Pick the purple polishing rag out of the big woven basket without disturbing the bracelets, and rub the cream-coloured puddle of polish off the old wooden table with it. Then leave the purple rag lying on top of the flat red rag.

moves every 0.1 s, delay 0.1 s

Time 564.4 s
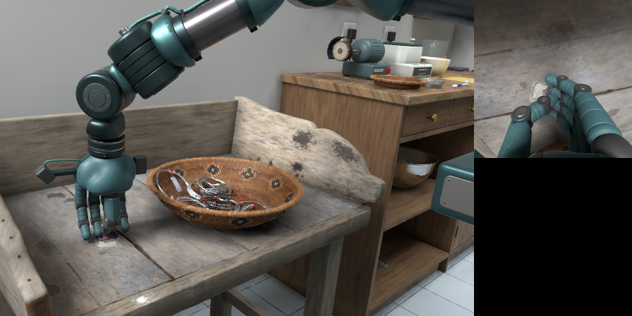C518 R449595423494599510448488585000t500499641i535496644m512503647r488502647l465496644

R504500499
R503501498
R502500497
R502500496
R501500496
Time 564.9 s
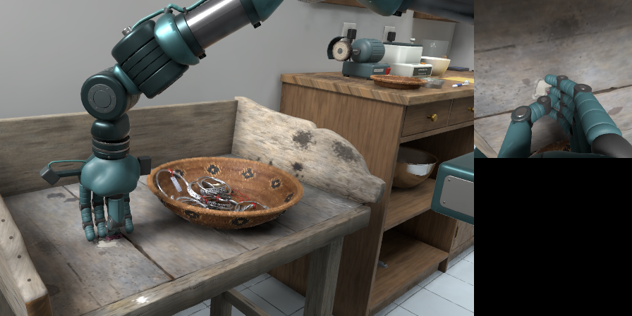C518 R451595422494599510448488585000t500499641i535496644m512503647r488502647l465496644

R499500495
R498500496
R497500496
R496500497
R496500497
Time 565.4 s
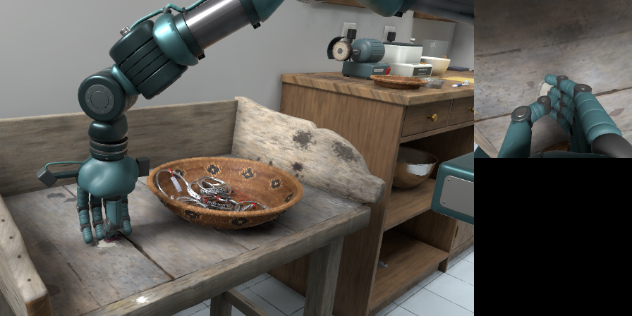C518 R450595420494599510448488585000t500499641i535496644m512503647r488502647l465496644

R496500499
R496501500
R496501502
R496500502
R497499503
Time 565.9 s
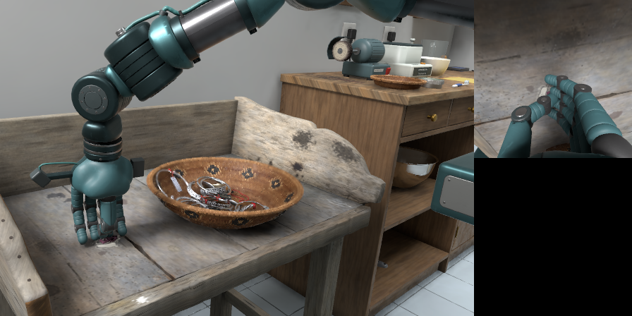C518 R448595420494599510448488585000t500499641i535496644m512503647r488502647l465496644

R498500504
R500500505
R501500504
R501500504
R502500504
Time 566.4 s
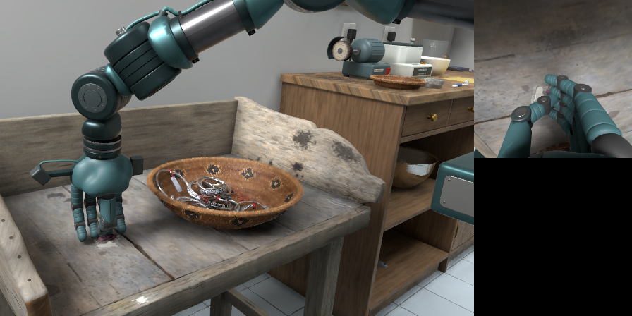C518 R448595422494599510448488585000t500499641i535496644m512503647r488502647l465496644

R504500503
R504500502
R505500501
R505500500
R504500499
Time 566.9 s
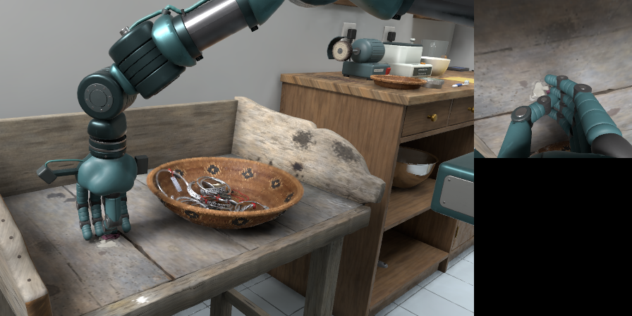C518 R450595423493599510448488585000t500499641i535496644m512503647r488502647l465496644

R503501498
R502500497
R502499496
R501500496
R499500496
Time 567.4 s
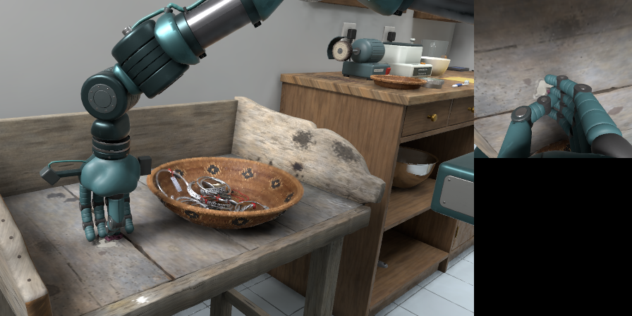C518 R451595422494599510448488585000t500499641i535496644m512503647r488502647l465496644

R498500496
R497500496
R497500497
R496500497
R495500499
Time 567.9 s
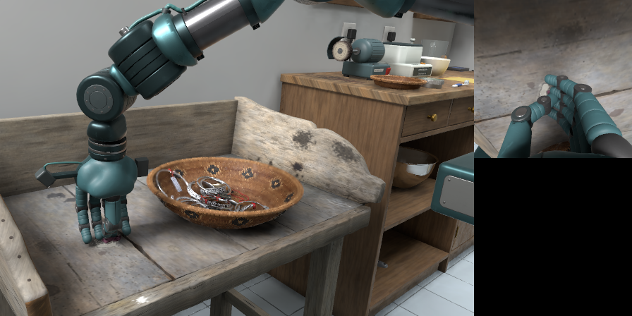C518 R449595420494599510448488585000t500499641i535496644m512503647r488502647l465496644

R496501500
R496500501
R497500502
R497500503
R498500504
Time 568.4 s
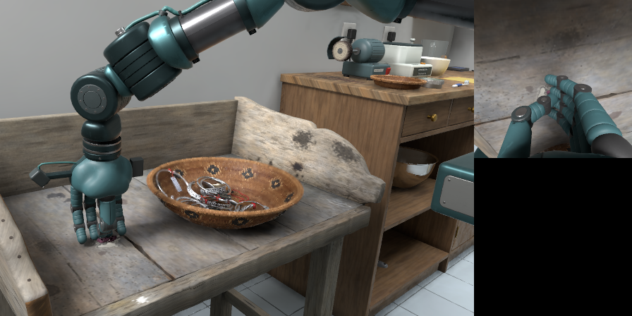C518 R448595420494599510448488585000t500499641i535496644m512503647r488502647l465496644

R499500504
R501500505
R502500504
R503500503
R503500503
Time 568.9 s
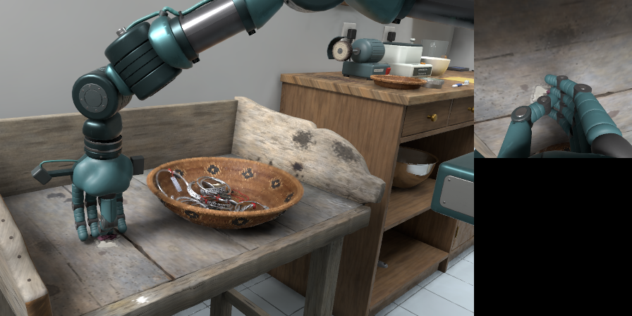C518 R448595422494599510448488585000t500499641i535496644m512503647r488502647l465496644

R503499502
R503496502
R501493501
R497489503
R494487504
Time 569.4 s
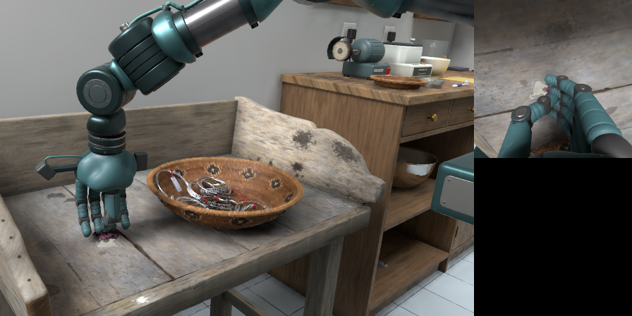C518 R448592423494599510448488585000t500499641i535496644m512503647r488502647l465496644

R490487507
R490491507
R495496505
Rt500496502i500506502m500499499r500500499l500506502
Ri500507502m500500499l500507502
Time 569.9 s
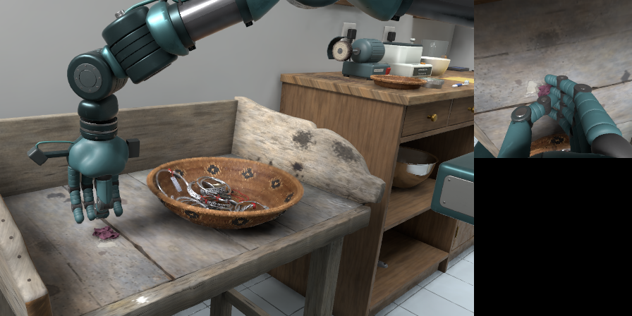C518 R445588426494599510448488585000t500499641i535496644m512503647r488502647l465496644

Rr500500499
Rt500496502r500500499
Rt500495502m500499500
Rr500501500
Rm500499500
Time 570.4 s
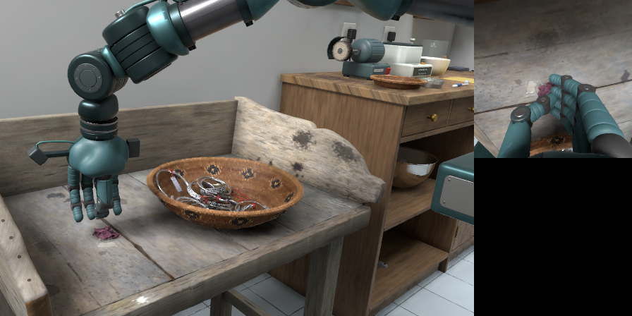C518 R445588426494599510448488585000t500498641i535502646m512504647r488504647l465502646

Rm500500499
hold
Rt500495501
R503501498r500501500
R506503495
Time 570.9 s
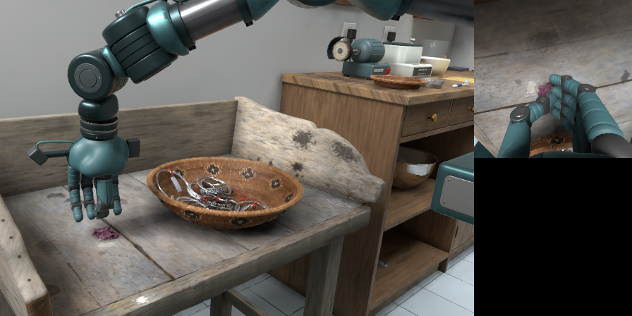C518 R445588426494599510448488585000t500498641i535502646m512504646r488504647l465502646

R508506494m500501500
R508510495t500495502
R505512496r500502500
R503512498r500502501
R501509499
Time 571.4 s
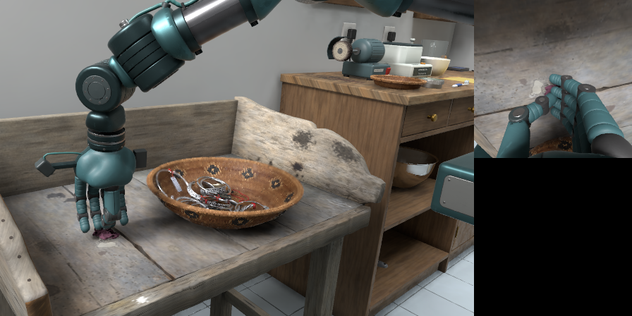C518 R449593423494599510448488585000t500497640i535502646m512504646r488504646l465502646

R501506499t500496502i500497500m500498500r500498500l500497500
R501503496t500502500i500495500m500495500r500495499l500495500
R502502493t500507497i500494498m500493498r500493497l500494498
R502500491t500509496i500495498m500493497r500493497l500495498
R503500491
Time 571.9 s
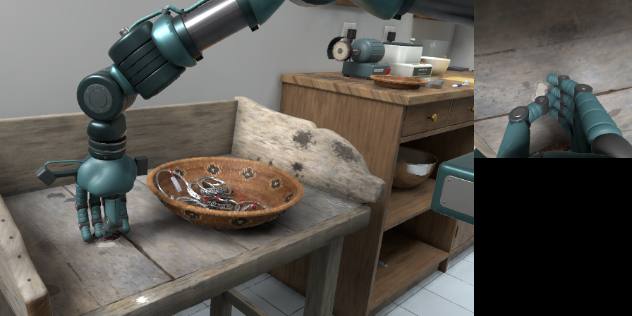C518 R450595421494599510448488585000t500497641i535497645m512502647r488503647l465497645

R503500491t500508497
R503500491m500493497r500493497
R502500490t500508497
R503500490r500492497
R503500493
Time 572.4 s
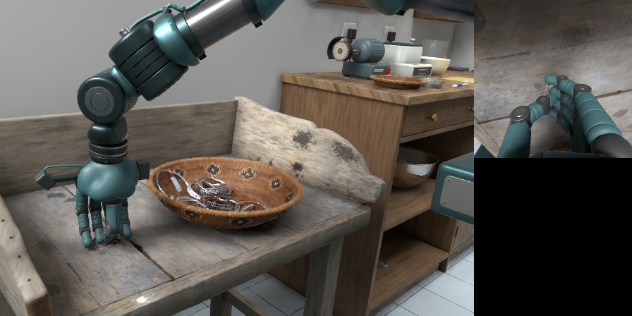C518 R451595416494599510448488585000t500498641i535496644m512503647r488503647l465496644

R503499496
R503500499
R503500501
R503501503
R502500503
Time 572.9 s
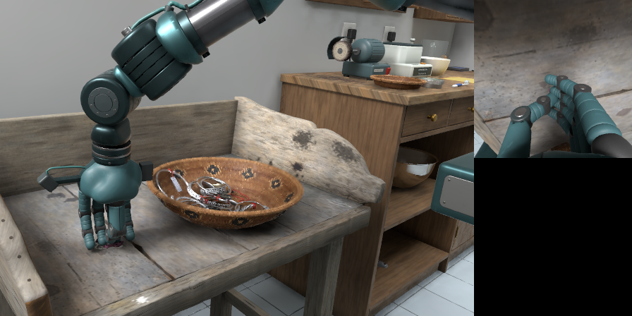C518 R453595416494599510448488585000t500498641i535496644m512503647r488503647l465496644

R500500503
R499500504
R498500504
R497500503
R496500502
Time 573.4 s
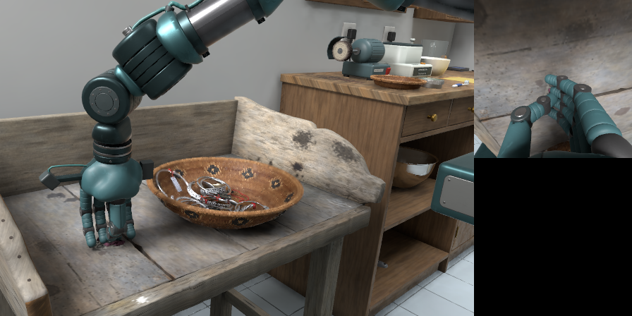C518 R452595417494599510448488585000t500499641i535496644m512503647r488503647l465496644

R496500501
R496500500
R496500499
R497500498
R498500497
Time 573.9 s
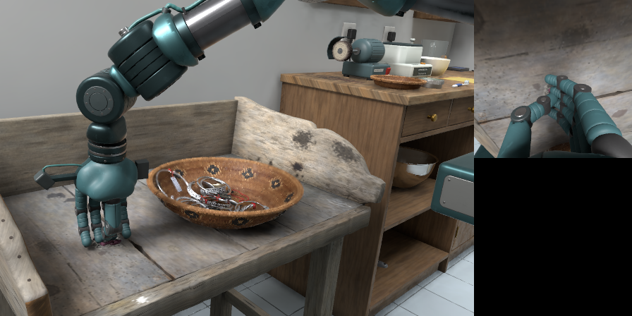C518 R450595417494599510448488585000t500499641i535496644m512503647r488503647l465496644

R498500496
R499500496
R500500496
R501500496
R502500496
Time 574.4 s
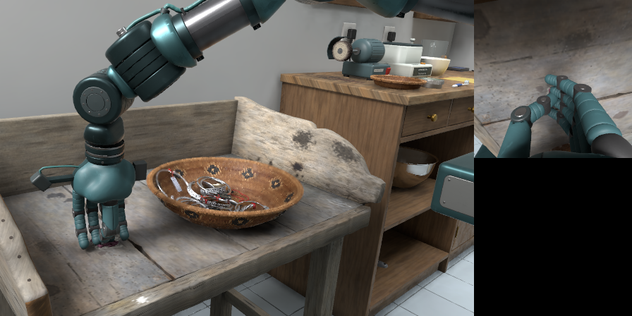C518 R450595415494599510448488585000t500499641i535496644m512503647r488503647l465496644

R503500497
R503500498
R504500499
R504500500
R504500502
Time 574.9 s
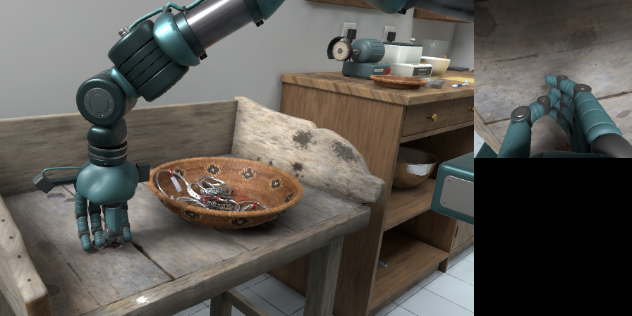C518 R452595414494599510448488585000t500499641i535496644m512503647r488503647l465496644

R503500503
R503500503
R502500503
R501500504
R500500504
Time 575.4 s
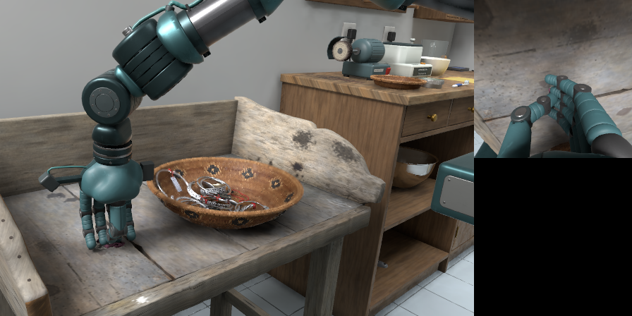C518 R453595416494599510448488585000t500499641i535496644m512503647r488503647l465496644

R499500504
R498500503
R497500503
R496500502
R496501501
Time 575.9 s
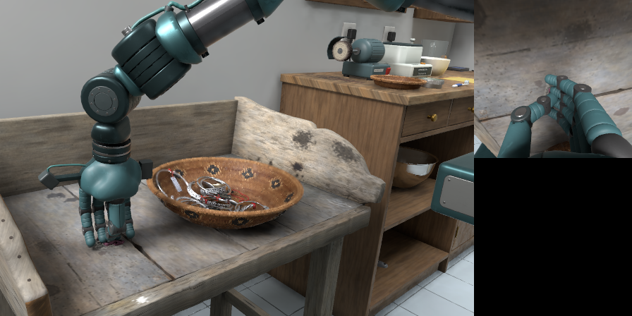C518 R452595418494599510448488585000t500499641i535496644m512503647r488502647l465496644

R496501500
R496500499
R497499497
R498500497
R498500496
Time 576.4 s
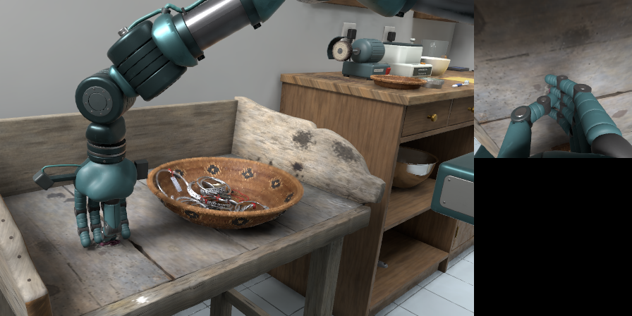C518 R450595417494599510448488585000t500499641i535496644m512503647r488502647l465496644

R499500496
R500500496
R501500497
R502500496
R503500497
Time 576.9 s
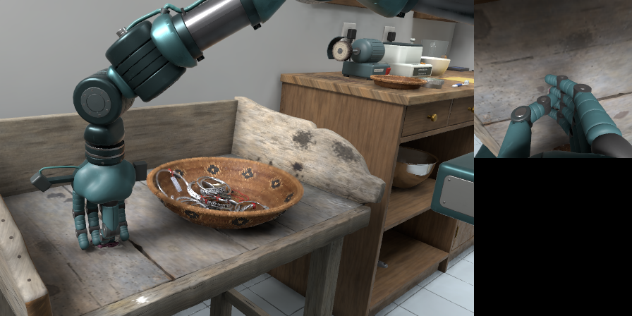C518 R450595415494599510448488585000t500499641i535496644m512503647r488502647l465496644

R503500498
R504500499
R504500500
R503500502
R502500503
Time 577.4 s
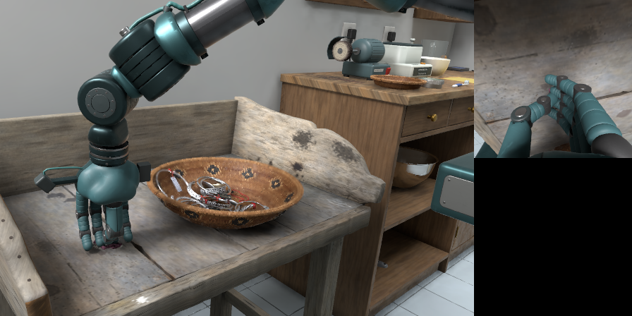C518 R452595415493599510448488585000t500499641i535496644m512503647r488502647l465496644

R501500504
R500500503
R498500503
R497500503
R495500504
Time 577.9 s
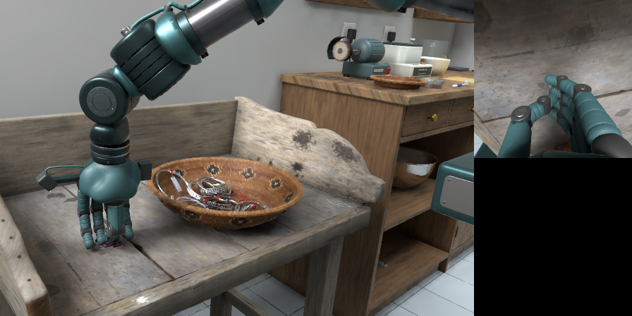C518 R452595416494599510448488585000t500499641i535496644m512503647r488502647l465496644

R494500505
R493500507
R493500508
R493500508
R493500509
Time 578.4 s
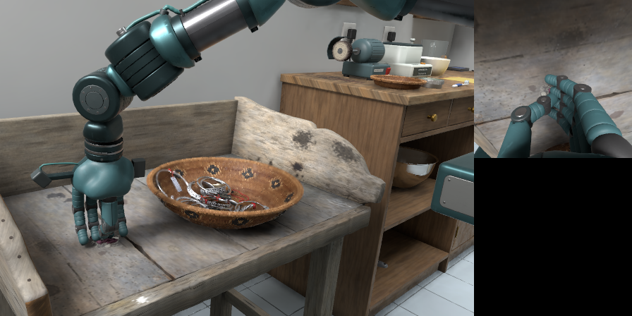C518 R448595419494599510448488585000t500499641i535496644m512503647r488502647l465496644

R493500509
R494500506
R497501503
hold
R499500501
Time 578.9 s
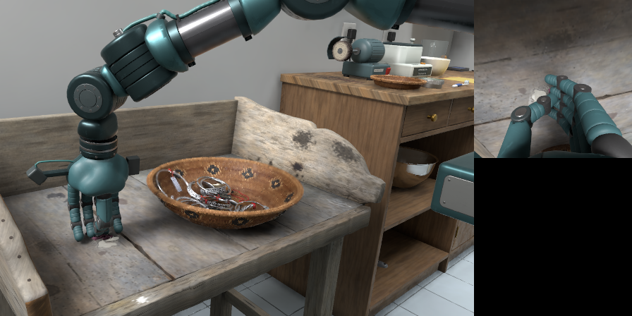C518 R446595422494599510448488585000t500499641i535496644m512503647r488502647l465496644

hold
hold
R502500499
R504500497
R506499495
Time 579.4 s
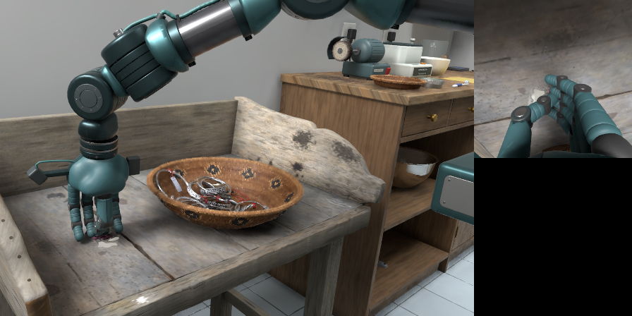C518 R446595422493599510448488585000t500499641i535496644m512503647r488502647l465496644

R509500493
R510500493
R509500493
R507500494
R505500496r500493497
